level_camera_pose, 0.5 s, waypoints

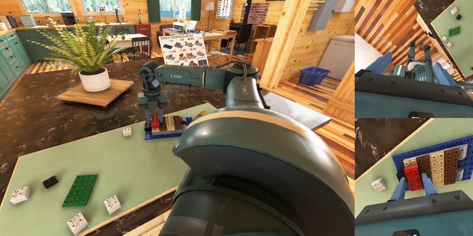R -96 395 551, 0 100 0, 99 0 13, 41. L -326 -29 -110, 0 100 0, 44 0 90, 110. Base. Head -64 35. Camera 457, 0 57 82, 100 0 0
R476599388500600500599500513041 L418493223500600500544500590110 B500500500 E500500

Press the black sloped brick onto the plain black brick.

R475594387500600500599500513041 L418493222
